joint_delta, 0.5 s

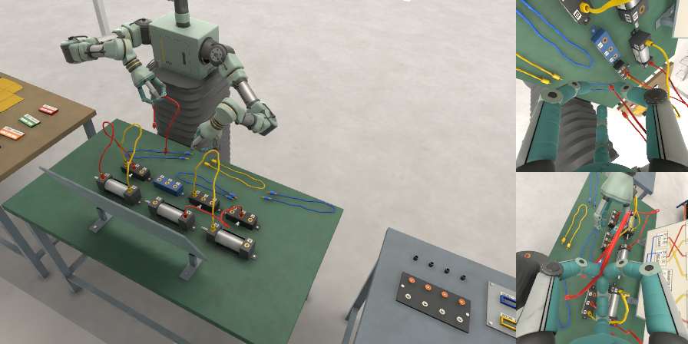R joints 94 15 -73 111 -110 72 -96, 411 152 386, 6 70 -71, 100 -9 0, 6, tips 0 -12 132, 8 6 132, -9 7 131. L joints 29 54 1 113 141 -134 -106, 428 332 240, 18 -52 -84, 96 -10 27, 40, tips 0 29 147, 24 -14 147, -24 -14 146. Torso joints 436. Base. Camera 1329 1013 1234, -64 -28 -71, -46 89 6

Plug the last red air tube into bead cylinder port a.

R501495498496499501501494t500503498i496497497m504497497 L496500504496501499495501t500500500i500500500m500500500 B500519500
